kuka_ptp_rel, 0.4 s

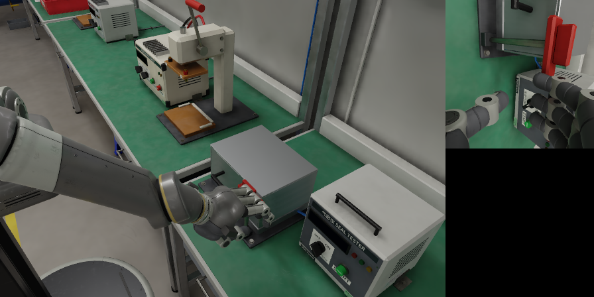R joints 106 51 56 124 39 4 -111, 484 -370 177, 72 0 -70, 70 0 72, 30, tips 0 -27 175, 30 26 178, 0 26 178, -30 26 178. Torso joints 776. Camera 152 -762 810, 42 65 -63, 84 -54 1

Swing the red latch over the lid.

PTP_REL {A1 -5.32, A2 0.14, A3 -1.52, A4 -3.26, A5 0.71, A6 -0.44, A7 2.38}
GRIP(29.9)
